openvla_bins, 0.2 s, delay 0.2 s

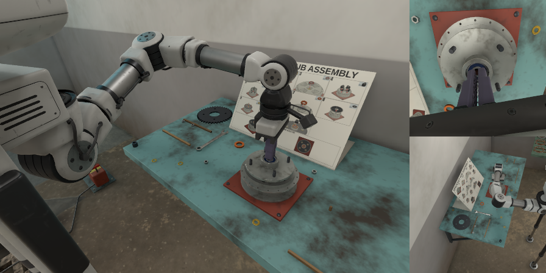R 178 47 606, 8 83 55, -56 50 -66, 4. Base. Camera 500, -9 -83 -55

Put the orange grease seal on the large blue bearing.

128 128 128 128 128 128 17 128 128 128
